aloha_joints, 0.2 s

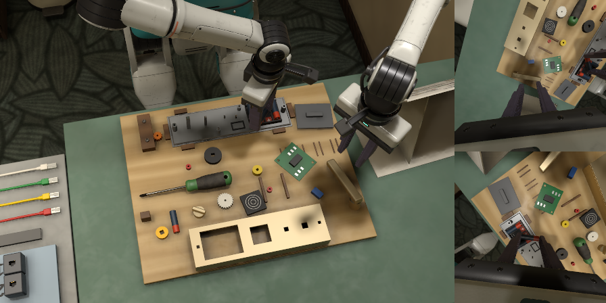R joints 112 -7 -116 89 -65 64 36, 379 88 870, 1 0 -100, 76 -65 0, 49. L joints 108 36 -107 78 -74 87 -17, 544 230 949, 0 0 -100, -83 -56 0, 34. Torso joints 320. Base. Camera 957 -140 1904, -43 12 -89, 21 98 3
[1.879, 0.626, -1.867, 1.361, -1.300, 1.517, -0.288, 0.27, 1.960, -0.129, -2.021, 1.552, -1.136, 1.112, 0.630, 0.38, 0.320, 0.000, 0.000, 0.000]

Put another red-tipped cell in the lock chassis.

[1.879, 0.626, -1.867, 1.361, -1.300, 1.517, -0.288, 0.27, 1.941, -0.141, -1.970, 1.557, -1.167, 1.148, 0.389, 0.30, 0.320, 0.000, 0.000, 0.000]
